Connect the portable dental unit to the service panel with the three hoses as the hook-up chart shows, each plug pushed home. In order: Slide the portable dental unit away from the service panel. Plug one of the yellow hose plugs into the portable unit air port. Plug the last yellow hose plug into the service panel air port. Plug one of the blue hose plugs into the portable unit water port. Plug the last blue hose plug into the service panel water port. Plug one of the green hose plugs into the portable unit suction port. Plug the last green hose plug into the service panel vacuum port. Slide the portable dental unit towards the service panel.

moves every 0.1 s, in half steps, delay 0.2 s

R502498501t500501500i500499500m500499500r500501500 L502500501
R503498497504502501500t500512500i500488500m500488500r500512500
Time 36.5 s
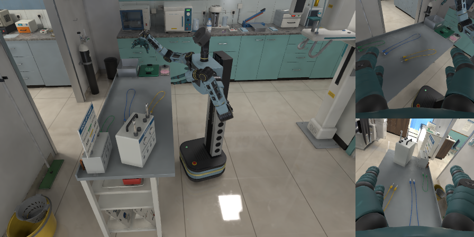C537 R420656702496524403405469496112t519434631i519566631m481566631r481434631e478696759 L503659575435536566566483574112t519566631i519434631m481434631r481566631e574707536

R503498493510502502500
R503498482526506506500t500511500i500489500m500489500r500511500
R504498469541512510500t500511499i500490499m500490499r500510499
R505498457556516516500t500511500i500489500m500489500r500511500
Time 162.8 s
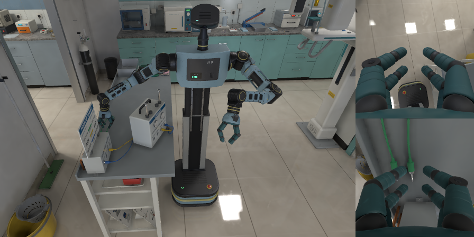C537 R365752565495600499600505501025t519479631i519521631m481521631r481480632e431671599 L557683447478581446402483514025t519521631i519479631m481479631r481520632e630660519

R496506511
hold
hold
hold
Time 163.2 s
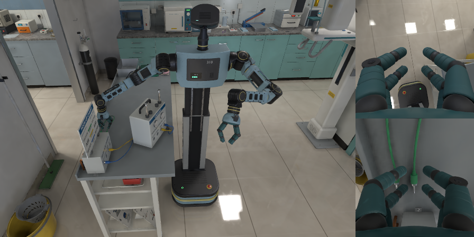C537 R363756568500600500600500507025t519479631i519521631m481521631r481480632e429671595 L558683447478581446402483514025t519521631i519479631m481479631r481520632e630660519

R500506500t500501499i500498499m500498499r500502499
R500516500t500501500i500499500m500499500r500501500
R499530502501500498500
R499540502503498499500
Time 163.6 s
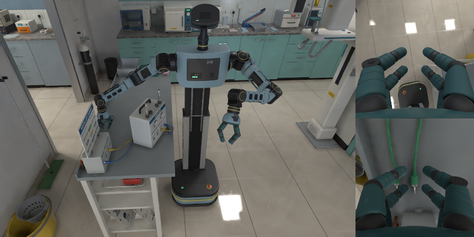C537 R363756568500600500600500507024t519480631i519520631m481520631r481480631e429671595 L557683447478581446402483514025t519521631i519479631m481479631r481520632e630660519

R499542502
R501540503
R501534503
R503526503
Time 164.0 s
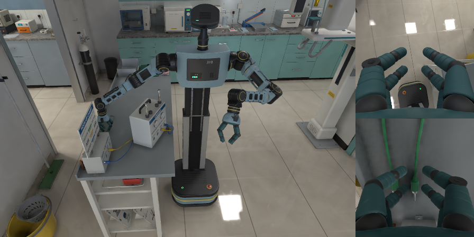C537 R362764568501600501600499508024t519480631i519520631m481520631r481481632e427674589 L557683447478581446402483514025t519521631i519479631m481479631r481520632e630660519

R504516501
hold
hold
hold
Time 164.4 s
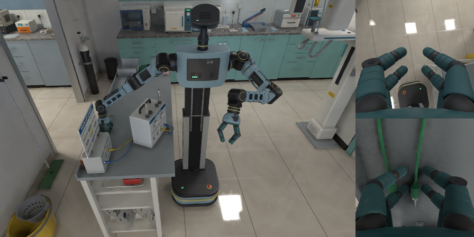C537 R363767568500600501600500508024t519480631i519520631m481519631r481481631e427675586 L558683447478581446402483514025t519521631i519479631m481479631r481520632e630660519

hold
Rt500505500i500495500m500495500r500505500
hold
Rt500505500i500495500r500505500
Rt500505500i500495500m500495500r500505500
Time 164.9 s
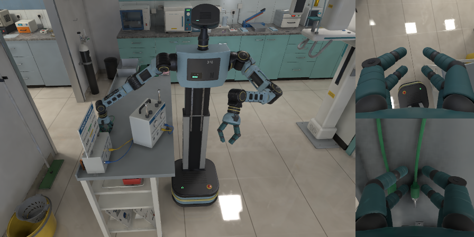C537 R363767568500600501600500508019t519483631i519518631m481518631r481481631e427675586 L558683447478581446402483514025t519521631i519479631m481479631r481520632e630660519

Rt500505500i500495500m500495500r500505500
Rt500505500i500495500m500499500r500505500
Rt500505500i500495500r500501500
Rt500505500i500495500
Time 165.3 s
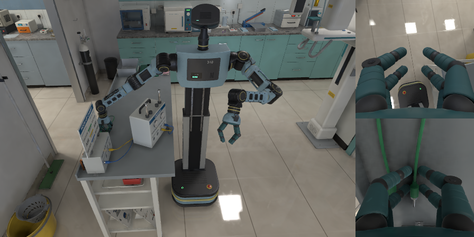C537 R363767568500600501600500508007t519489631i519512631m481515632r481484632e427675586 L558683447478581446402483514025t519521631i519479631m481479631r481520632e630660519

R503504503t500506500i500495500
Rt500506500i500494500
Rt500507499i500493499
Rt500514493i500480490m500481492r500520492
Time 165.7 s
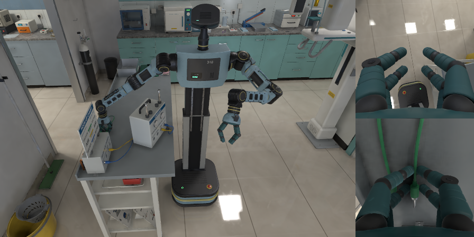C537 R362766568500600501600500508002t518492633i519510632m481515631r481484632e427675586 L558683447478581446402483514025t519521631i519479631m481479631r481520632e630660519

Rt500526484i500464475m500465479r500536479
Rt500533475i500455460m500456466r500545465
Ri500456462r500543466
hold
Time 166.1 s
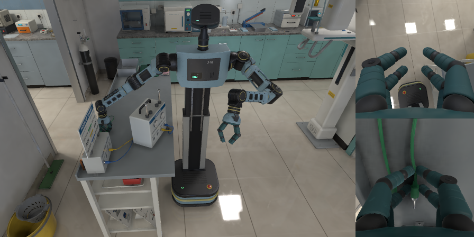C537 R362767568500600501600500508000t519493632i519508632m481513631r481487631e427675586 L558683447478581446402483514025t519521631i519479631m481479631r481520632e630660519

Rt500532477
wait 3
R503492503
R502476505500502500500
R499448513498508506500
R496420522497514512500
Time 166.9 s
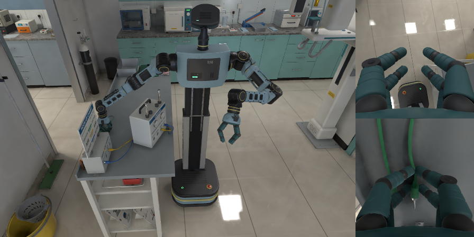C537 R362767568500600501600500508000t519493632i519507631m481513631r481487631e427675586 L558683447478581446402483514025t519521631i519479631m481479631r481520632e630660519

R490400537496524520500
R487386549496530526500
R485380554494532526500e547474581
R484376556494530519500e549496556
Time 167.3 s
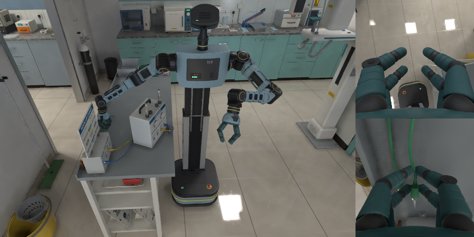C537 R361754572493600501600507499000t519493632i519507631m481513631r481487631e432670601 L557683447478581446402483514025t519521631i519479631m481479631r481520632e630660519

R485376554496528509500e538510528
R487376555498526499500e516504513
R489374554501524487500e491492496
R490374552502522479500e467472491
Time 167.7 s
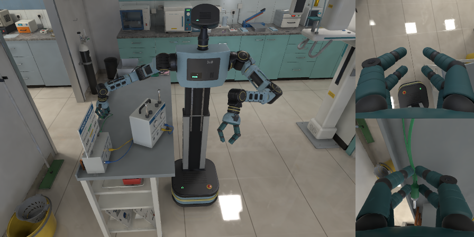C537 R358734580483598500597517482000t519493632i519507631m481513631r481487631e438669609 L558683448478581446402483514025t519521631i519479631m481479631r481520632e630660519

R491382548505518472500e448456484
R493394540506516470500
R494418530506512474500
R497442518504508480500
